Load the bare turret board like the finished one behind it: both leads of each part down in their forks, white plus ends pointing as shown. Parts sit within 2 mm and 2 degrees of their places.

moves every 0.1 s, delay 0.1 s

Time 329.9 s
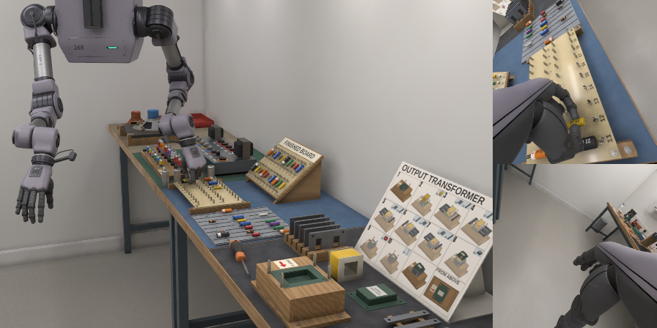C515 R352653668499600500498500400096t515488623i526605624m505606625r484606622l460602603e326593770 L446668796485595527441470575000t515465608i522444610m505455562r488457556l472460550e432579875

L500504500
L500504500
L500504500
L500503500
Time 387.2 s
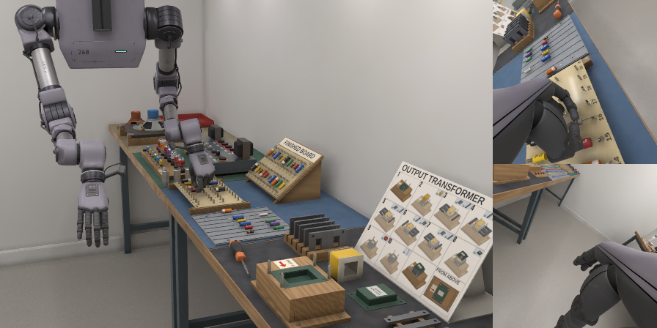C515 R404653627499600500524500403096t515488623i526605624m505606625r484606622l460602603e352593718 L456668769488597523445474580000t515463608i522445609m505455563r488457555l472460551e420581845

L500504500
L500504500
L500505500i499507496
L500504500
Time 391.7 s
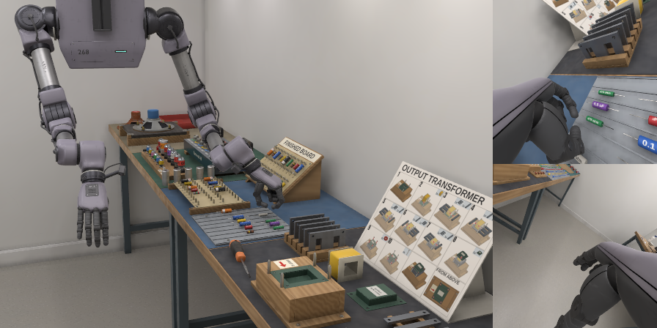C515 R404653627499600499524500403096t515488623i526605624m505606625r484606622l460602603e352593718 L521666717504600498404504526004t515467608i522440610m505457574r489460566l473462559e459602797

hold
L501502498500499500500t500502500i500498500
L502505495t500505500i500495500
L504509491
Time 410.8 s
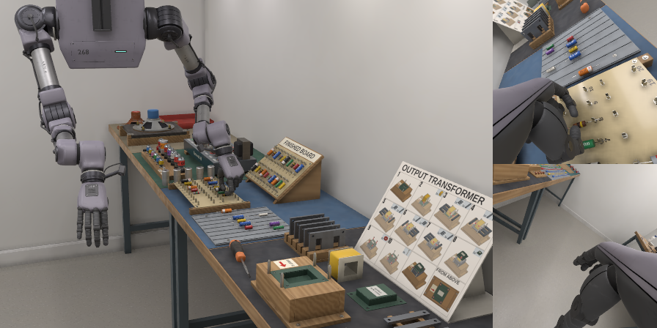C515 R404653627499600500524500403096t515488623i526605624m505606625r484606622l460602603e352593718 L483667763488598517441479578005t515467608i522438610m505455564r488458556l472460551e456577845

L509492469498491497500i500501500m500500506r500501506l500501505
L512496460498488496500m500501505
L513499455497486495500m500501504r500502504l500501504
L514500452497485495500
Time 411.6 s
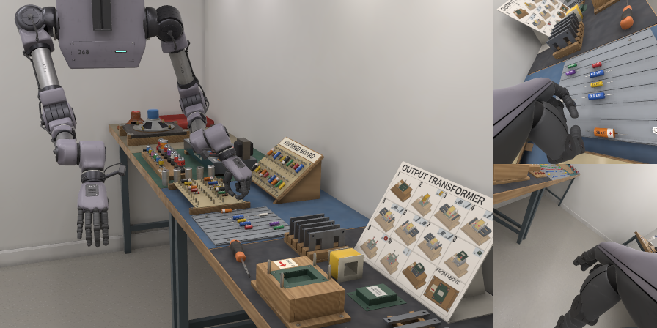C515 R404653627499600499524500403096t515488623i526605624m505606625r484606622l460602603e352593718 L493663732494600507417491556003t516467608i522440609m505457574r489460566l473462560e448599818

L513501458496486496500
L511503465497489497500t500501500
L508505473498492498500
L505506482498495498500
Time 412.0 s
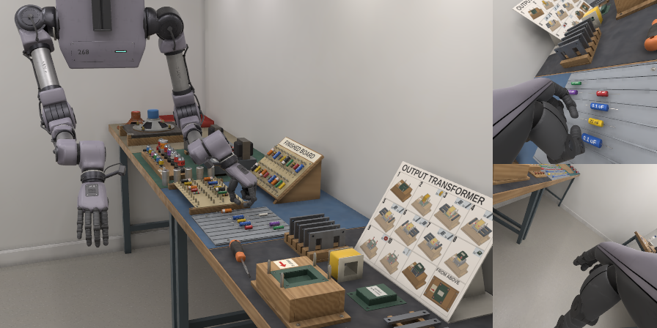C515 R404653627499600499524500403096t515488623i526605624m505606625r484606622l460602603e352593718 L499664714498600501408498539003t516467608i522440609m505457574r489460566l473462560e445605798

L503505490499497499500
hold
L501501500
hold
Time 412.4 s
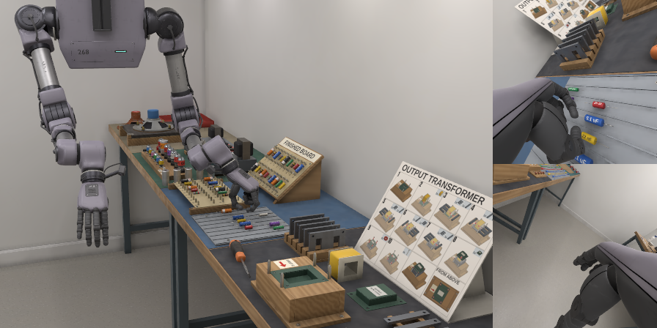C515 R404653627499600499524500403096t515488623i526605624m505606625r484606622l460602603e352593718 L501666708500600500406500534004t516468608i522440609m505457574r489460566l473462560e445606792

hold
L500503497t500503500i500496500
L500506494t500506500i501493500
L500509490
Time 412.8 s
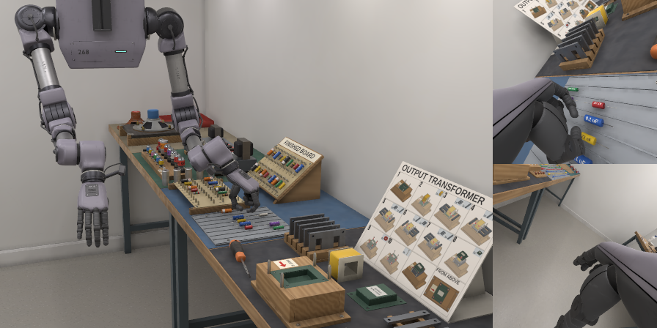C515 R404653627499600500524500403096t515488623i526605624m505606625r484606622l460602603e352593718 L501666708500600500406500534005t516468608i522439609m505457574r489460566l473462560e445606791

L501511489i500497500
L501513490
L500513493
L500512496
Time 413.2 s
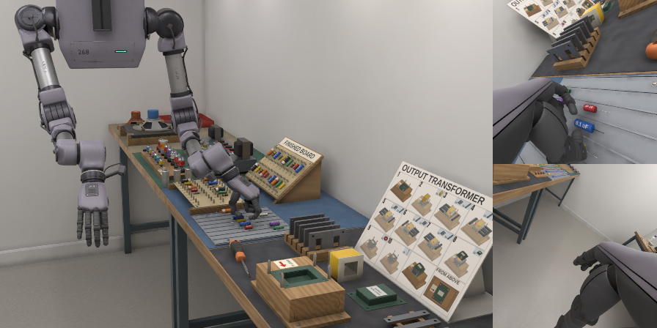C515 R404653627499600499524500403096t515488623i526605624m505606625r484606622l460602603e352593718 L501671704500600500406500534013t516473608i523433609m505457574r489460566l473462560e444607786

L500510498499500500500
L501509500
L500507501
hold
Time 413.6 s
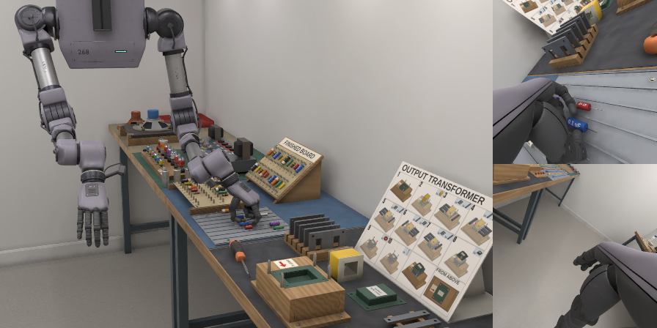C515 R404653627499600499524500403096t515488623i526605624m505606625r484606622l460602603e352593718 L501676703500600499406500534013t516473608i523434609m505457574r489460566l473462560e444607784

hold
hold
L500500500t500499500
Lt500495500i500504500
Li500505500
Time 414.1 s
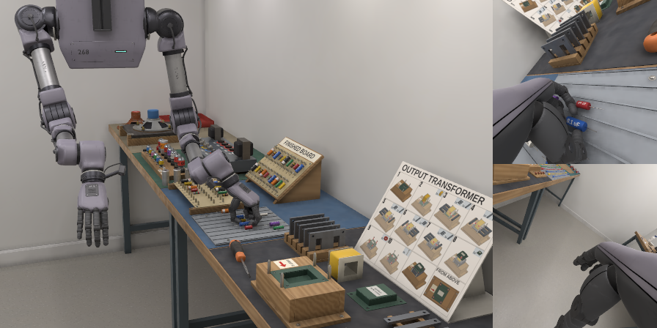C515 R404653627499600499524500403096t515488623i526605624m505606625r484606622l460602603e352593718 L501676703500600499406500534013t516473608i523434609m505457574r489460566l473462560e444607784

hold
Li500505500
Lt500499500i500505500
Lt500498500i500505500
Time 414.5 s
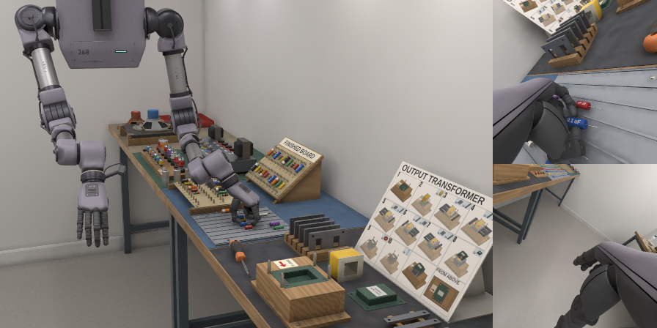C515 R404653627499600499524500403096t515488623i526605624m505606625r484606622l460602603e352593718 L501676703500600499406500534006t516469608i522439609m505457574r489460566l473462560e444607784

Lt500497500i500505500
Lt500500499i500501499
Lt501497498i500502498m500500499r500500499l500500499
Lt501495497i500504497m500500497r500500497l500500497
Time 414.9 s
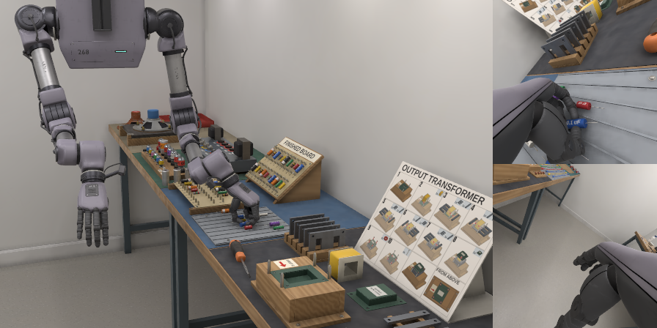C515 R404653627499600499524500403096t515488623i526605624m505606625r484606622l460602603e352593718 L501676703500600499406500534003t515468609i522443610m505457574r489460566l473462560e444607784

L500498500i500505497
L500495500t500494498i499506497m500500497r500500497
L500490500m500500497r500500497l500500498
L500486500m500500497l500500498
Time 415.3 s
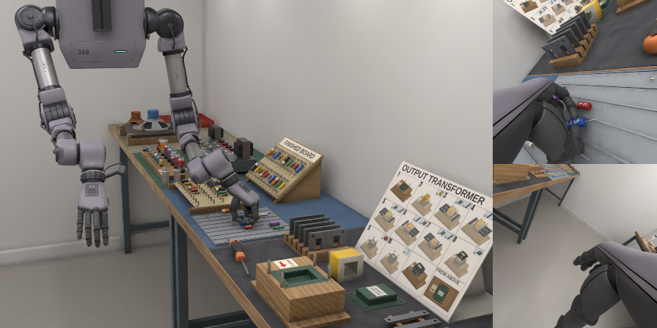C515 R404653627499600499524500403096t515488623i526605624m505606625r484606622l460602603e352593718 L501675703500600499406500534001t516467607i522443609m505456571r489460563l473462557e444607784

L499480502500501500500t501494498m500500497r500500497l500500498
L497477505501502500500i499506497m500500497r500499497l500500498
L492480512502504501500
L485487521503506502500m500500497r500499498l500499498
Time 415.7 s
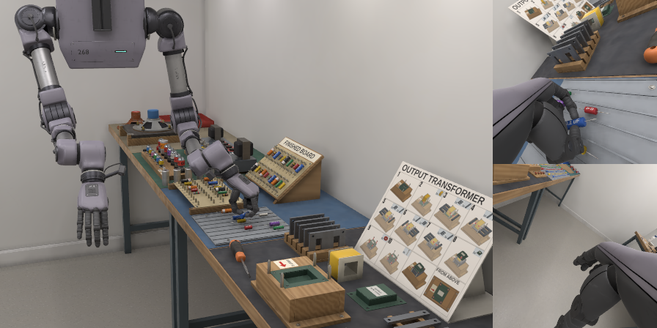C515 R404653627499600500524500403096t515488623i526605624m505606625r484606622l460602603e352593718 L500668704500600500406500535001t515466608i522444609m505456567r489460559l473462554e444607787

L479494530503509502500
L475498536504510503500
L473500539504511503500m500499498r500499499l500499498
L471500541505512504500
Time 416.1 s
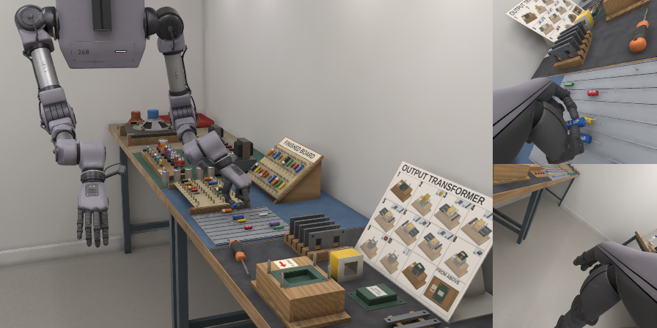C515 R404653627499600500524500403096t515488623i526605624m505606625r484606622l460602603e352593718 L494664713498600503410497544001t515466608i522444609m505456564r488459557l473461553e441606800

L469501544505513504500
L468501545505513505500
L468500545504514505500
L469500544504513505500
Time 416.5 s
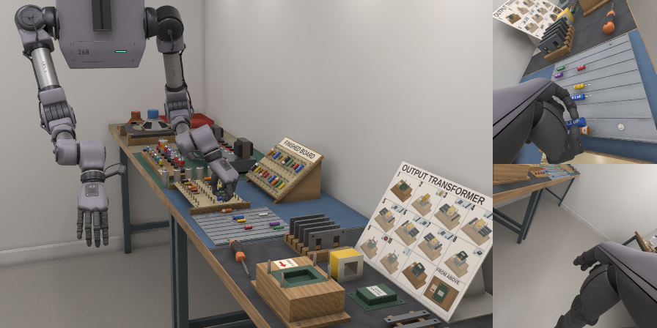C515 R404653627499600500524500403096t515488623i526605624m505606625r484606622l460602603e352593718 L481664731494599511420489558001t515466608i522444609m505455563r488458556l472461551e434601818

L471500541504512505500
L473501538504511505500
L477502532503510505500
L482503526502508504500
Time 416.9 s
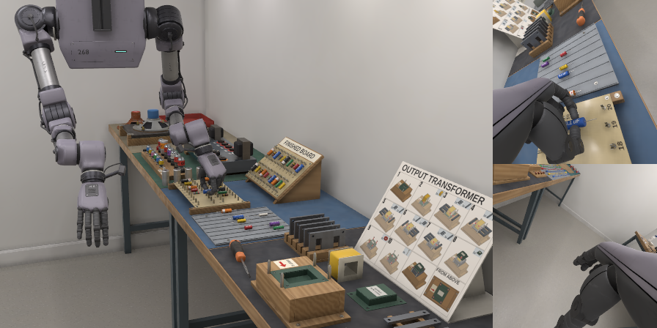C515 R404653627499600500524500403096t515488623i526605624m505606625r484606622l460602603e352593718 L467664750490598519434479572001t515466608i522444609m505455562r488458556l472461551e427592833

L487504519502506503500
L491506514501504502500
L495505508
hold
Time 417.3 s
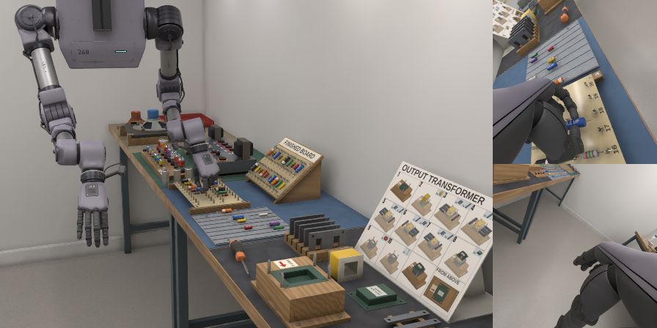C515 R404653627499600500524500403096t515488623i526605624m505606625r484606622l460602603e352593718 L461666759488597522442475578001t515466608i522444609m505455562r488458556l472461551e424587839

hold
L500500499
hold
hold
L499502502499498501500
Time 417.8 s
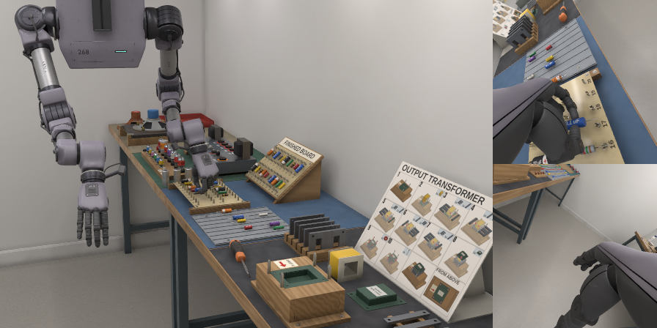C515 R404653627499600499524500403096t515488623i526605624m505606625r484606622l460602603e352593718 L460666760487597522442475578001t515466608i522444609m505455562r488458556l472461551e424587840

L498504504498496501500
L497505505497495501500
L497505505497495501500
L498504503
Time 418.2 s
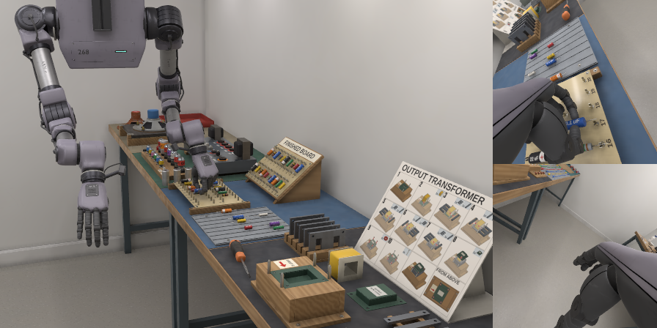C515 R404653627499600500524500403096t515488623i526605624m505606625r484606622l460602603e352593718 L459667761485597519439476576001t515466608i522444609m505455562r488458556l472461551e423586841

L500504501499499500500
L500504499
L500505499
L500505500
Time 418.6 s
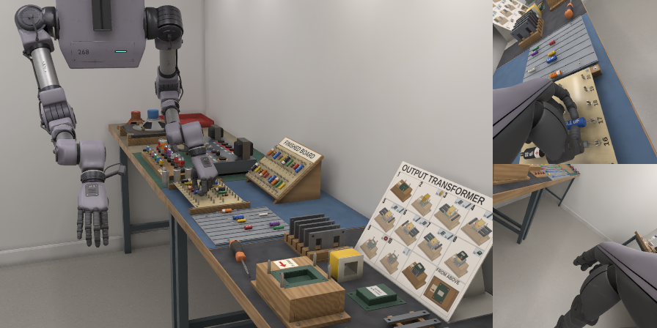C515 R404653627499600499524500403096t515488623i526605624m505606625r484606622l460602603e352593718 L459669762484597517437477575001t515466608i522444609m505455562r488458556l472461551e422585841

L500504500
L500503500
L500503500
hold
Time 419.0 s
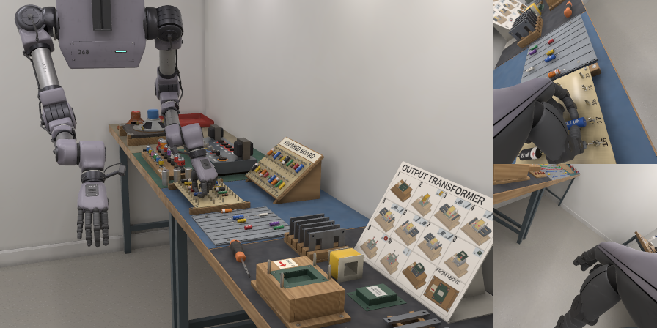C515 R404653627499600499524500403096t515488623i526605624m505606625r484606622l460602603e352593718 L459671761484597517437477575001t515466608i522444609m505455562r488458556l472461551e422586841

hold
Lt502494498r500499499l500499500
Lt501497499i500503498
Lt500501500i500499500r500501500l500501500
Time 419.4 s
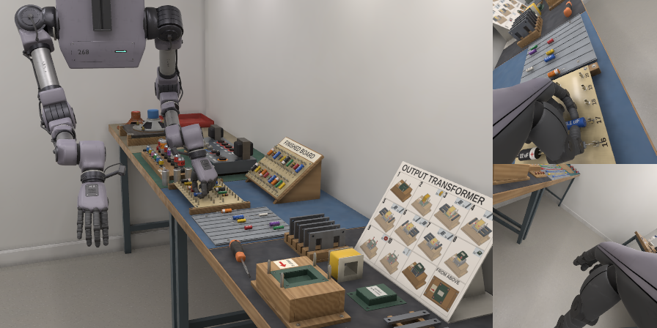C515 R404653627499600499524500403096t515488623i526605624m505606625r484606622l460602603e352593718 L459671761485597517438477575001t515466608i522444609m505455562r488457556l472460551e422586840

Lr500501501l500501500
Lt500501500i500499500
Lt500501500i500498500
Lt500502500i500497500
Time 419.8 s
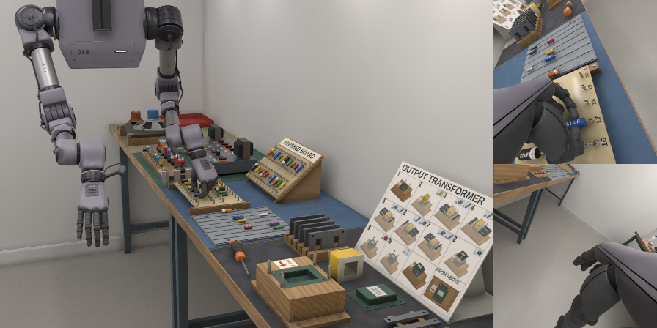C515 R404653627499600500524500403096t515488623i526605624m505606625r484606622l460602603e352593718 L459671761485597517438477575003t515468608i522443609m505455562r488458556l472461551e422586840

Lt500503500i500496501
Li500496501
Lt500501500i500496501
Lt500499500
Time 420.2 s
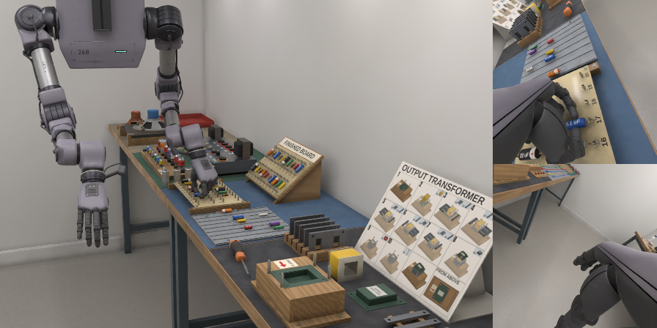C515 R404653627499600500524500403096t515488623i526605624m505606625r484606622l460602603e352593718 L459671762485597517437477575007t515471608i522441609m505455562r488458557l472461551e422586840

L500498500
L500495500
L500489500m500500502r500500501l500500501
L501483499m500501506r500501505l500501504
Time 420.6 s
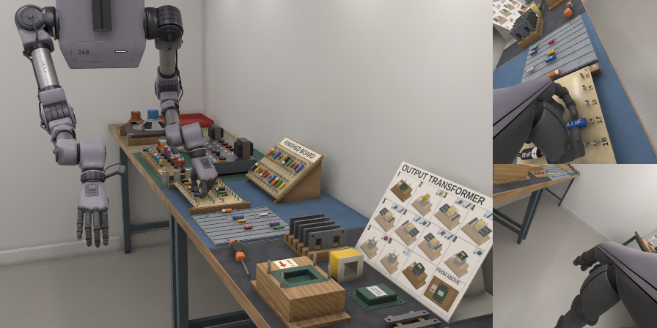C515 R404653627499600499524500403096t515488623i526605624m505606625r484606622l460602603e352593718 L459670762484597517437477575007t515469608i522438609m505455563r488458557l472461551e422585841

L505483493499500500500m500502507r500501505l500501504
L512487484499500499500m500501507r500501506l500501505
L519492474498501498500m500500506r500501505l500501505
L524497467497501498500
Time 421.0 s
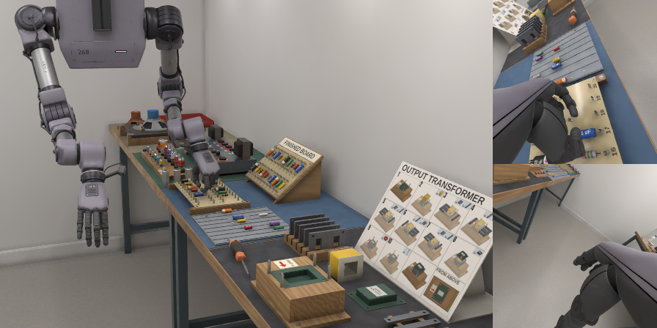C515 R404653627499600500524500403096t515488623i526605624m505606625r484606622l460602603e352593718 L462664757485598516437479575007t515469608i522438609m505457571r489459563l473462556e425585841

L528499463497501498500
L531500460497501497500r500500501l500500501
L532500458497502497500m500500501
L531500458496502497500
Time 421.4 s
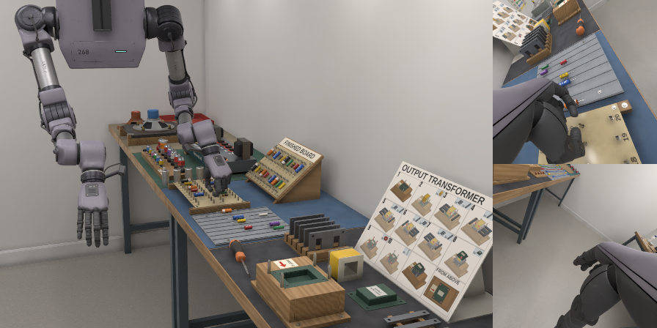C515 R404653627499600499524500403096t515488623i526605624m505606625r484606622l460602603e352593718 L474664742489599512438484577007t515469608i522438609m505457574r489460566l473463559e437593832

L531499459496501497500
L532499458496501497500
L531500459497501497500
L532500458497501496500
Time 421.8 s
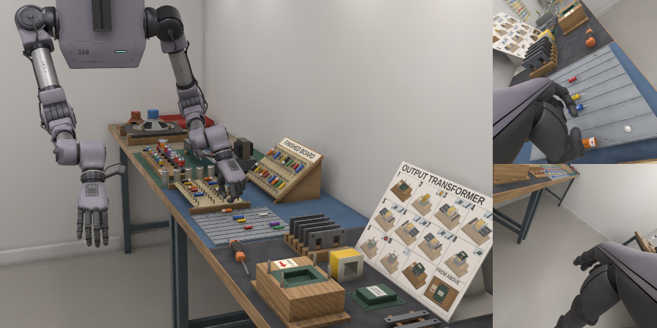C515 R404653627499600499524500403096t515488623i526605624m505606625r484606622l460602603e352593718 L487663725493600507439490579007t515469608i522438609m505457574r489460566l473463559e448598819

L531500460497501496500
L529500461496501497500
L525501466497501498500
L522503471497501498500
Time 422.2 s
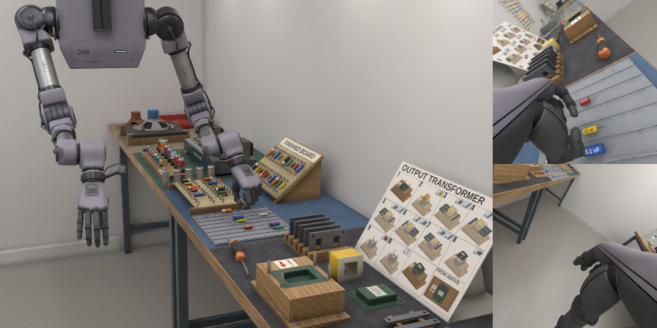C515 R404653627499600499524500403096t515488623i526605624m505606625r484606622l460602603e352593718 L500664708497600503440496580007t515469608i522438609m505457574r489460566l473463559e455602803

L516505479498501498500
L511507487
L505505493499500499500
L502503497
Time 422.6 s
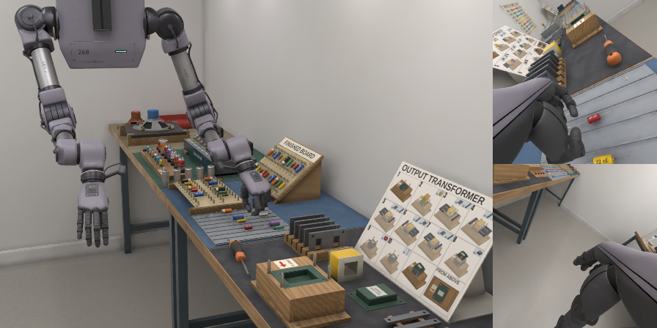C515 R404653627499600499524500403096t515488623i526605624m505606625r484606622l460602603e352593718 L507666700499600501441499581007t515469608i522438609m505457574r489460566l473463559e459603793

L500501500
hold
hold
L499502499t501499500i500501500
L497504497500499500500t501496499i500504498m500500498r500500498l500500499
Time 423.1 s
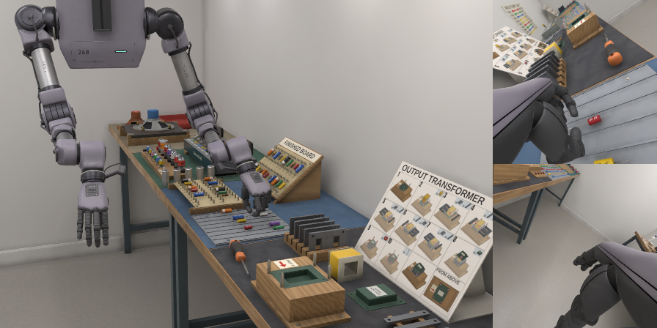C515 R404653627499600499524500403096t515488623i526605624m505606625r484606622l460602603e352593718 L507666700499600500441500581007t515469608i522438609m505457574r489460566l473463559e458603792

L495507493500498499500t501499500i500501500m500499500r500501500l500500501
L494510490500496499500t500500501r500500501l500500501
L494512490500496500500m500500501r500500501l500500501
L495513492500497500500
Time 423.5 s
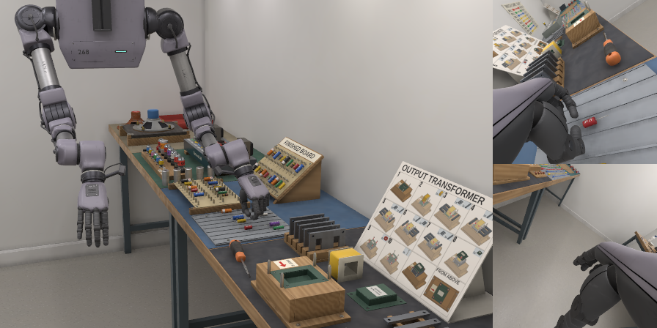C515 R404653627499600499524500403096t515488623i526605624m505606625r484606622l460602603e352593718 L505669698500600500439500579004t516468608i522440609m505456574r489460566l473463560e455604789

L497512495
L498511498
L500509500
L501507500
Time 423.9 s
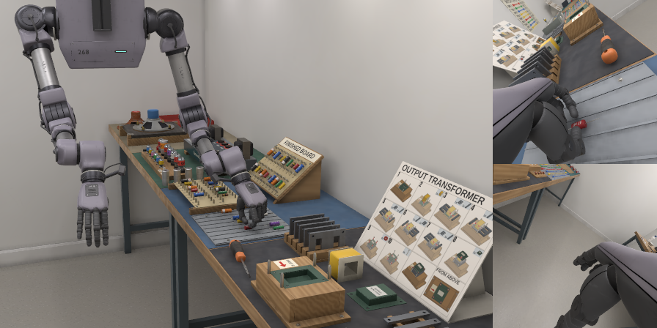C515 R404653627499600499524500403096t515488623i526605624m505606625r484606622l460602603e352593718 L504674695500600500436500577005t516468609i522439609m505456574r489460566l473463560e452605784

L500505500
hold
hold
Lt500499499
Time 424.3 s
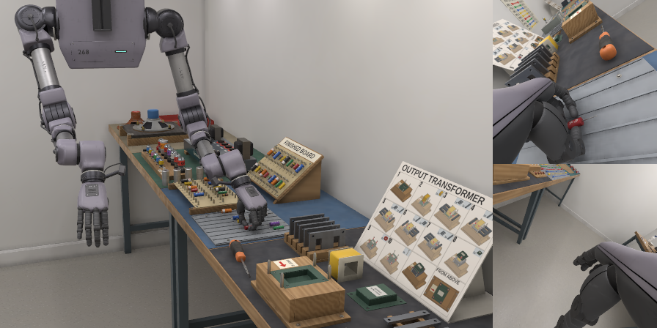C515 R404653627499600499524500403096t515488623i526605624m505606625r484606622l460602603e352593718 L504676695500600500437500577005t516468609i522439609m505456574r489460566l473463560e452605783

Lt500495499i500504500
Lt500495500i500505500
hold
Lt500501500i500501500
Lt501499498i500502498m500500499r500500499l500500499
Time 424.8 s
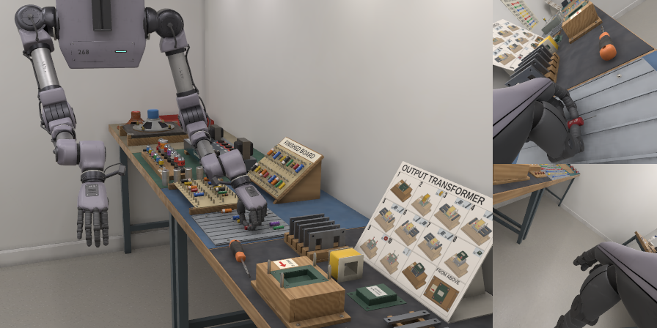C515 R404653627499600499524500403096t515488623i526605624m505606625r484606622l460602603e352593718 L504676695500600500437500577000t515465609i522443610m505456574r489460566l473463560e452605783

Lt501496497i500504497m500500497r500500497l500500497
Lt501494497i500505497
Lm500500497r500500497l500500497
L500497500t501494498i500506497m500500497r500500497l500500498
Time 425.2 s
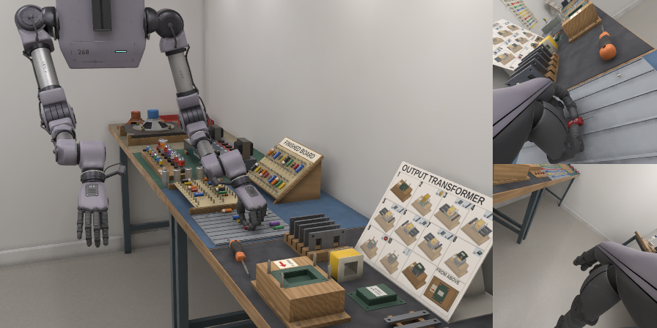C515 R404653627499600499524500403096t515488623i526605624m505606625r484606622l460602603e352593718 L504676695500600500437500577000t516464607i522443609m505456572r489460563l473463557e452605783

L500494500m500500497l500500498
L501489500m500500497r500500497l500500498
L501485500m500500497l500500498
L499480502m500500497r500499497l500499498
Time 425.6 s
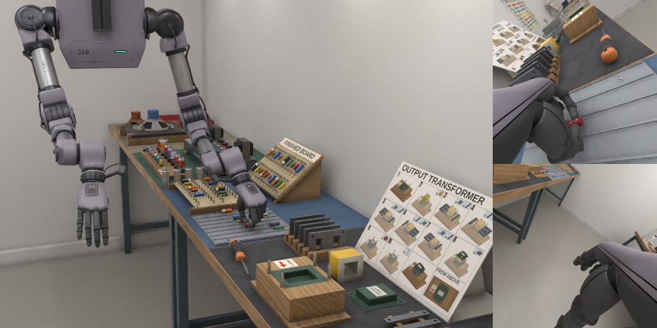C515 R404653627499600500524500403096t515488623i526605624m505606625r484606622l460602603e352593718 L504673695500600500437500577000t516464608i522443609m505456568r489460560l473462555e452605784

L498477507501500501500
L495481517502500501500m500500497r500499498l500499498
L493487528503501502500
L489495538504502503500
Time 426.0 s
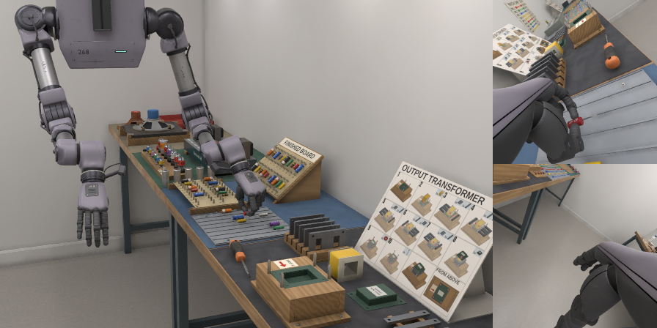C515 R404653627499600500524500403096t515488623i526605624m505606625r484606622l460602603e352593718 L503665700500600502437498577000t516464608i522443609m505456564r488459557l473461552e454604790

L488498544505503503500m500499499r500499499l500499499
L487500548506502503500
L486501551506502504500
L485501553506503504500
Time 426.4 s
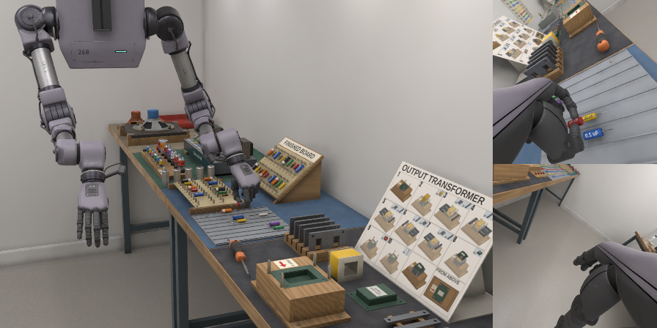C515 R404653627499600500524500403096t515488623i526605624m505606625r484606622l460602603e352593718 L497664719496600509439490579000t516464608i522443609m505455563r488458556l472461551e456601807

L485500554506503504500
L485500552506503504500
L487501546506502504500
L489502539505502503500
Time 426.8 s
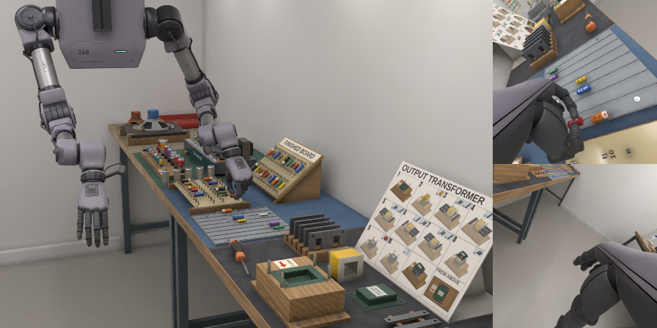C515 R404653627499600500524500403096t515488623i526605624m505606625r484606622l460602603e352593718 L490664740491598517443481580000t516464608i522443609m505455563r488458556l472460551e459592826

L491503533504501503500
L493504525503501502500
L496505516502501501500
L498505508501501501500
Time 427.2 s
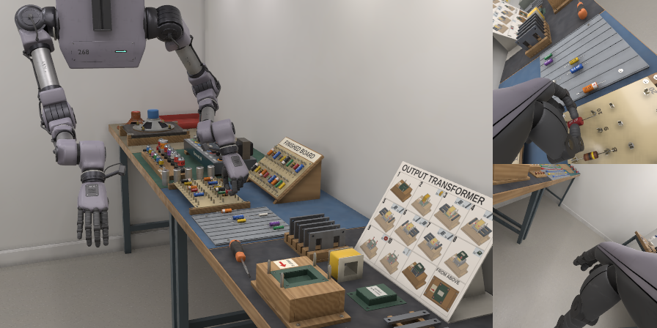C515 R404653627499600500524500403096t515488623i526605624m505606625r484606622l460602603e352593718 L486665753488597522445475580000t516464608i522443609m505455563r488458556l472460551e460584836

hold
hold
hold
L499500500
L498503504500499498500
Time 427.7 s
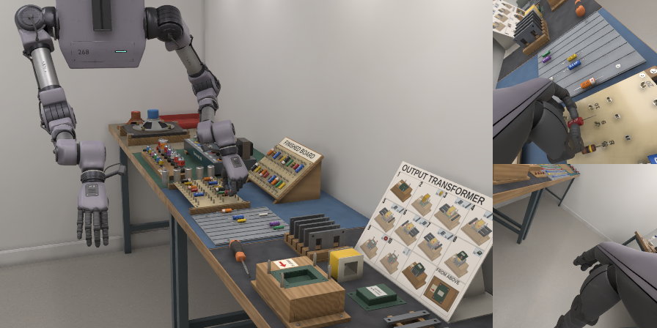C515 R404653627499600499524500403096t515488623i526605624m505606625r484606622l460602603e352593718 L486666755487597523446474580000t516464608i522443609m505455563r488458556l472460551e460583837

L497506508499499496500
L497507507499499497500
L499505503
L500504499
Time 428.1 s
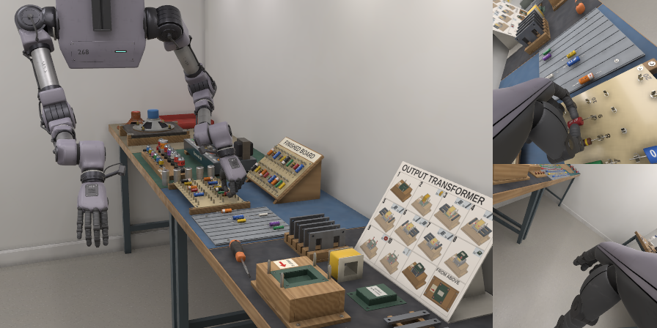C515 R404653627499600500524500403096t515488623i526605624m505606625r484606622l460602603e352593718 L485668757491597522444477580000t516464608i522443609m505455563r488458556l472460551e456583838

L500504499
L500505500
L500505500
L500504500
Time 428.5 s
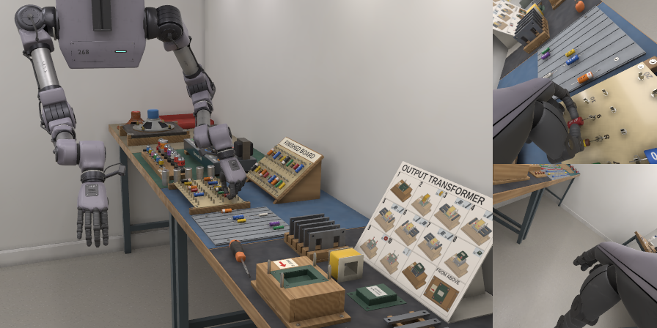C515 R404653627499600500524500403096t515488623i526605624m505606625r484606622l460602603e352593718 L485670757491597522444477580000t516464608i522443609m505455563r488458556l472460551e455585838

L500503500
hold
hold
hold
Lt500497499i500503499
